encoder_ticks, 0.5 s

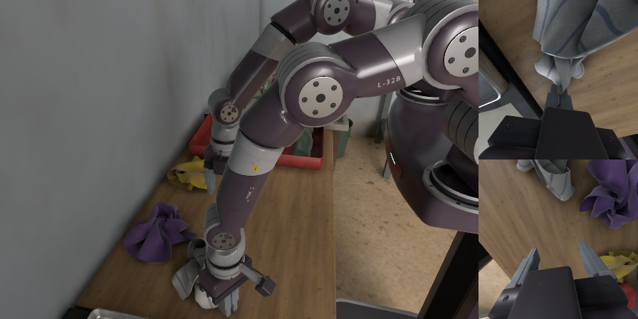R joints -31 64 -2 76 0 41 -55, 497 72 907, 0 0 -100, 100 -8 0, 79. L joints 16 43 53 65 1 19 -49, 435 298 798, 1 0 -100, -53 -85 0, 7. Torso joints 776. Base. Camera 297 685 1419, 23 -81 -55, -97 -26 -2
1697,2779,2026,2914,2050,2516,1425,79,2233,2536,2648,2783,2054,2268,1492,7,776,0,0,2048

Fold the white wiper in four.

1723,2732,2050,2982,2076,2458,1384,79,2228,2489,2653,2816,2053,2277,1498,7,776,0,0,2048
